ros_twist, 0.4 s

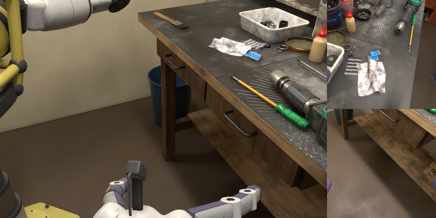R 721 -315 164, 23 83 -51, 97 -13 21, 202, tips 29 -117 235, 29 116 235, -29 116 235, -29 -116 235. L 762 430 373, 61 -58 -54, -64 -77 10, 202, tips 29 117 235, 29 -117 234, -29 -117 234, -29 117 234. Camera 746 -675 619, -13 81 -57, 99 15 -1

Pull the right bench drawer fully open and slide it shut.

right_twist: {linear: {x: 0.000, y: 0.000, z: 0.000}, angular: {x: 0.00, y: 0.00, z: 0.00}}
right_gripper: {position: 0.202}
right_thumb: {thumb_x: 0.000, thumb_y: 0.000, thumb_z: 0.000}
right_index: {index_x: 0.000, index_y: 0.000, index_z: 0.000}
right_middle: {middle_x: 0.000, middle_y: 0.000, middle_z: 0.000}
right_ring: {ring_x: 0.000, ring_y: 0.000, ring_z: 0.000}
left_twist: {linear: {x: 0.000, y: 0.000, z: 0.096}, angular: {x: 0.00, y: 0.00, z: 0.00}}
left_gripper: {position: 0.202}
left_thumb: {thumb_x: 0.000, thumb_y: 0.000, thumb_z: 0.000}
left_index: {index_x: 0.000, index_y: 0.000, index_z: 0.000}
left_middle: {middle_x: 0.000, middle_y: 0.000, middle_z: 0.000}
left_ring: {ring_x: 0.000, ring_y: 0.000, ring_z: 0.000}
